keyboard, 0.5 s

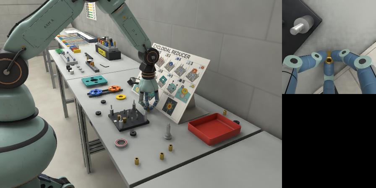R 32 481 896, 0 100 0, 76 0 65, 8, tips 0 -12 146, 11 6 146, -11 6 146. Base. Camera 1305, 0 42 91, 100 0 0

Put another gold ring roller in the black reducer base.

> a37 r62 s19 e6 x8
